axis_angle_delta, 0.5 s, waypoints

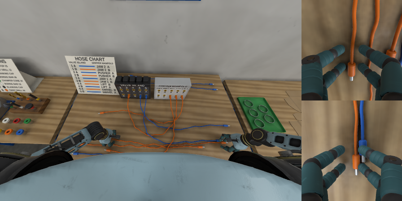R 207 -473 876, 0 21 -98, 100 -2 0, 21, tips 19 -19 131, 19 19 131, -19 19 131, -19 -20 131. L 238 263 865, 0 0 -100, -99 12 0, 22, tips 19 19 131, 19 -19 131, -19 -19 131, -19 19 131. Base. Head 0 60. Camera 118 -1 1575, 51 0 -86, 0 -100 0

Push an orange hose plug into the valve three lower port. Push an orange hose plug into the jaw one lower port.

right position: -1.8 1.6 -0.6; rotation: -0.59 0.09 -0.80 10.9; gripper: 2.2; index: 0.0 0.0 0.0; middle: 0.0 -0.1 0.0; ring: 0.0 -0.1 -0.1
left position: 0.0 0.0 -0.2; gripper: 2.3; thumb: -0.1 0.1 0.0; index: 0.0 0.0 -0.1; middle: 0.0 0.0 0.0; ring: 0.0 0.1 0.0
base: 0.0 0.0 0.0
